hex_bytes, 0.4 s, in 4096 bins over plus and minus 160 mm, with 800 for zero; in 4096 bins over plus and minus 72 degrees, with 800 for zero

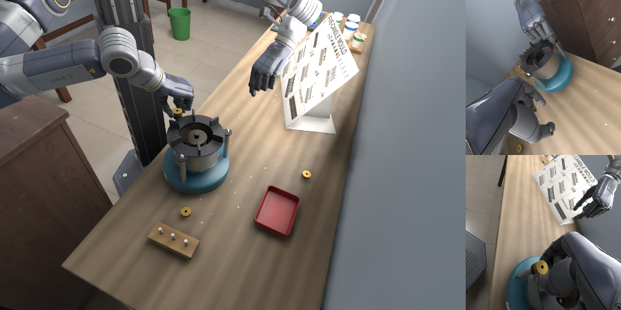R -107 477 533, 0 100 0, 81 0 59, 10, tips 15 30 124, 16 65 125, 6 45 63, -10 42 56, -22 42 51. L 124 457 636, 0 100 0, 66 0 75, 21, tips 15 -22 124, 15 -72 125, 6 -44 74, -10 -40 66, -21 -39 59. Base. Camera 649, 8 77 63, 100 -10 0

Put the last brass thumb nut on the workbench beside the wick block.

7FA8037F6805805500FFF8008008008008008008008008008048167F78008008007FC803802800800800C97800800800800800800800800800800800800800800800800800800
